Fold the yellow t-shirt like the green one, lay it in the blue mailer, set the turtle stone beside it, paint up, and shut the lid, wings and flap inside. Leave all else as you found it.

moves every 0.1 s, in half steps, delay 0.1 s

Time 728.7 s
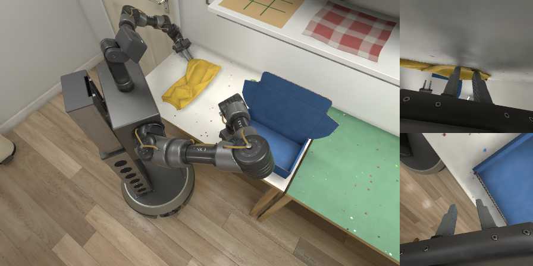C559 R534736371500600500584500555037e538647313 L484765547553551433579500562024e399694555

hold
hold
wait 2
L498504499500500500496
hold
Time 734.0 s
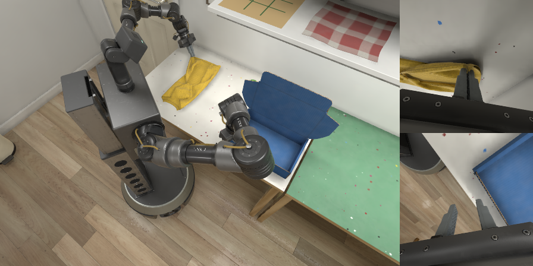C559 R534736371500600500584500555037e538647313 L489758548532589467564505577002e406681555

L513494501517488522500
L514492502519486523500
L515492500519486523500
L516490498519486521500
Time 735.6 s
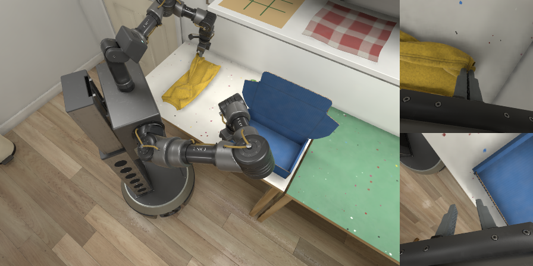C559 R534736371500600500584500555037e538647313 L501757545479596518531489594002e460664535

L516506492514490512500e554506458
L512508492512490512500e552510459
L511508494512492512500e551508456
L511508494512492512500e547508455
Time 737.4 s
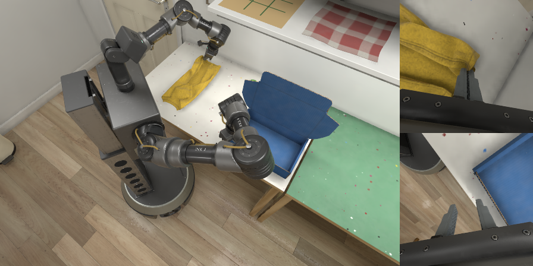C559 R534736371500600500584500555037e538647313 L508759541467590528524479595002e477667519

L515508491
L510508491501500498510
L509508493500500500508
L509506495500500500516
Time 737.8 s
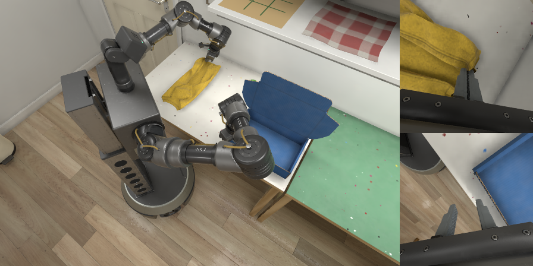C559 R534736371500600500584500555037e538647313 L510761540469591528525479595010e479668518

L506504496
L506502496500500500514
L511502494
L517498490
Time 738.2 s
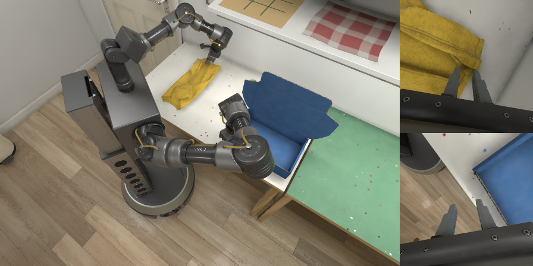C559 R534736371500600500584500555037e538647313 L512761539469591528525479595024e480669516

L524486480501498498500
L525472471500498496503
L512460470496494488500
L495454474492488482500e458448534
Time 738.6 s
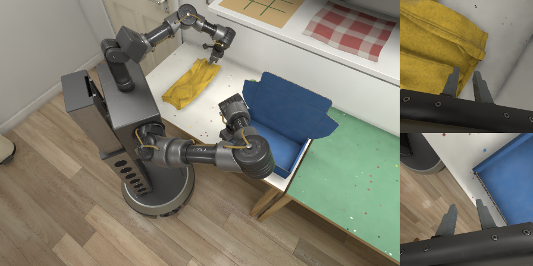C559 R534736371500600500584500555037e538647313 L516757534472592527522479595027e481666514

L481452477492484477500e435440551
L475452477491484475500
L475458477493482475500
L475468481493478480500
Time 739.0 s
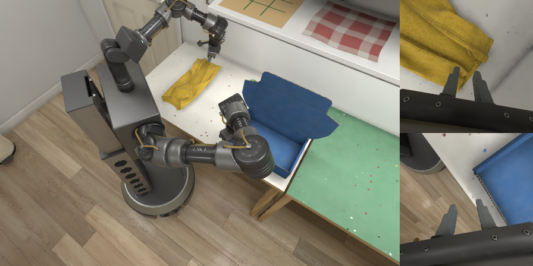C559 R534736371500600500584500555037e538647313 L511746528487597519505481598027e467656525

L475478483494472484500e447478534
L471482486495468487500e456474523
L469486487496466490500e458480522
L468484489496466490503
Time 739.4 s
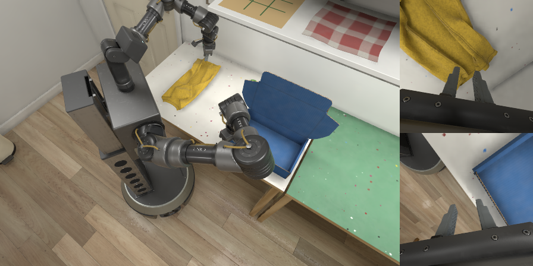C559 R534736371500600500584500555037e538647313 L506743526492599514484485598027e457651531

L467486491496466490500
L467486491496466490500
L466488493496466490500
L466488494496466490500
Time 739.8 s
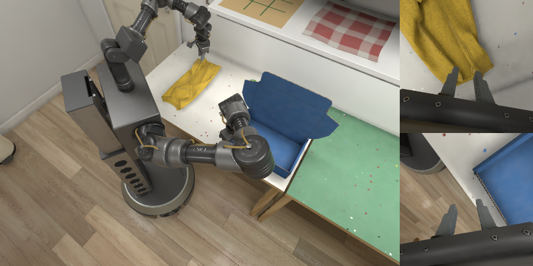C559 R534736371500600500584500555037e538647313 L499740524497599510459490591030e447651537

L463492495495466491500
L465492496495466491500
L465492501496466490500
L467492501496468490500
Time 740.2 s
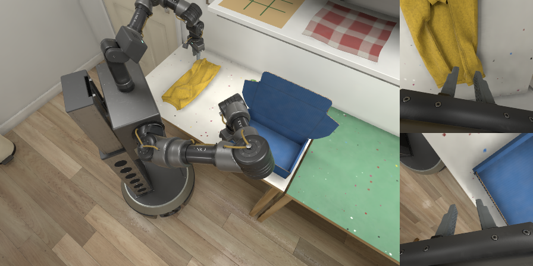C559 R534736371500600500584500555037e538647313 L492738523502600507438496578030e437652542

L466494503497470492500
L468496504497472492500
L467498506497472492500e453504515
L469498507497474492500
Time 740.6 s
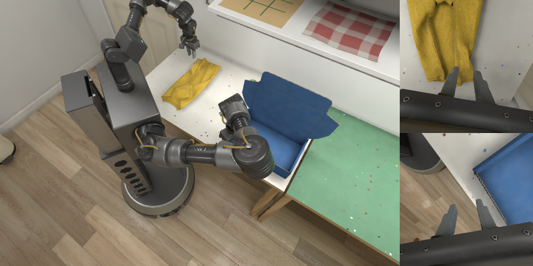C559 R534736371500600500584500555037e538647313 L484738524508600505421503561030e427654546

L471498507497476492500
L475498507499478493500
L477498508498480495500
L480498507497484497500
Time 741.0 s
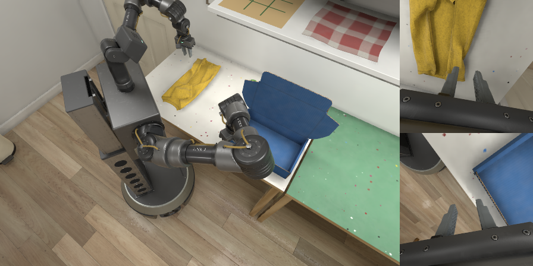C559 R534736371500600500584500555037e538647313 L480737526512599505414508550030e419656549

L487500505499490497500
hold
L500500500
hold
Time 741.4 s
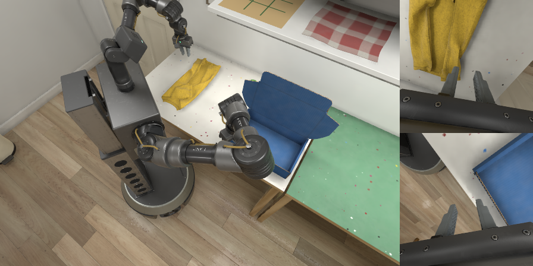C559 R534736371500600500584500555037e538647313 L478737526513599506412509546030e416657549

hold
hold
hold
L499500502
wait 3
B500500499
B499500497
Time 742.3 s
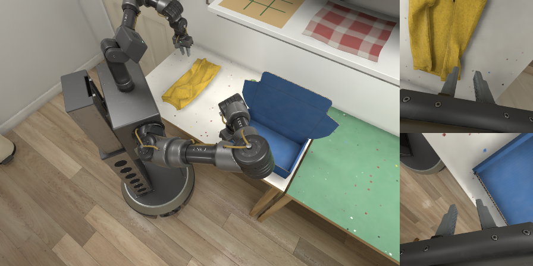C559 R534736371500600500584500555037e538647313 L478737527513599506412509546030e416657549

B498500494
B498500490
B497500487
B497500486
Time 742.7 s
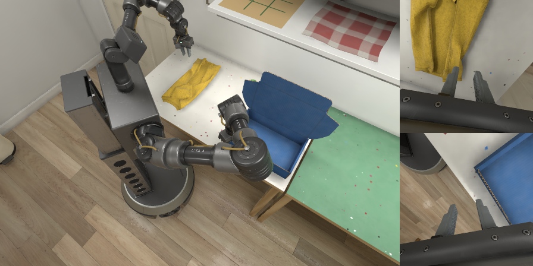C559 R533736367500600500585500552037e535647309 L481737524513599505413509548030e420657549

B496500485
B496500484
B496500484
B496500484
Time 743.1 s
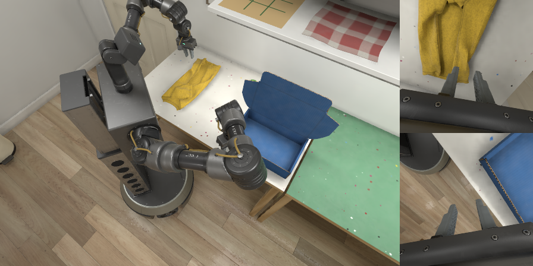C559 R530736362500600500587500549037e529647303 L485737521513599505415509552030e425657548

B497500486
B497500488
B498500491
B498500494
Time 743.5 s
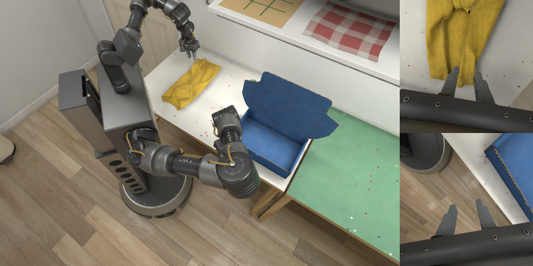C559 R528736357500600500589500545037e524647298 L489737518513599504417509555030e430657547

hold
hold
hold
hold
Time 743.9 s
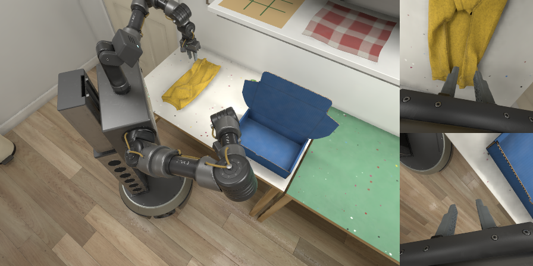C559 R527736356500600500590500545037e524647298 L489737517513599504418509556030e430657547

hold
hold
hold
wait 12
B498500509
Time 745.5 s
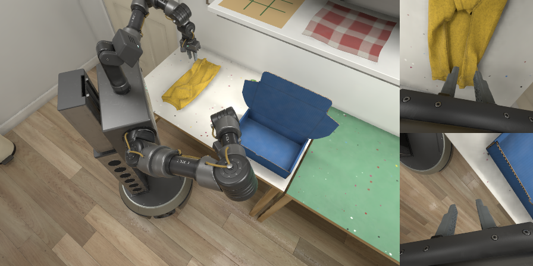C559 R527736356500600500589500545037e524647298 L489737517513599504418509556030e430657547

B494500525
B490500542
R496498505 L494500504 B487499551
B487499550
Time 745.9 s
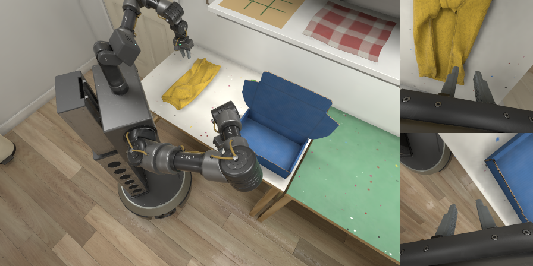C559 R527736368500600500584500554037e530647309 L471737524513599506412509547030e410657547

B491500536
R503500497 B496500517
B498500511
R504502495 L506500496 B496500520
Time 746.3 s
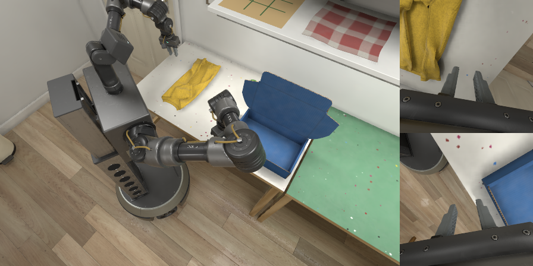C559 R526736376500600500579500561037e533647318 L458737527512599507408509539030e395657545

R498500499 L498500499 B493500537
R494496504 B491500552
L492500503 B489499564
B488499569
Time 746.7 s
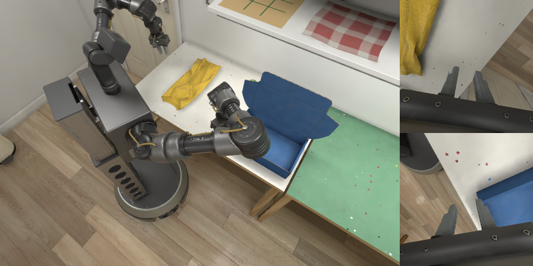C559 R523736394500600500568500573037e539647335 L430737532511599508403509524030e370657540

B488499569
B489499565
B490499560
B491499548
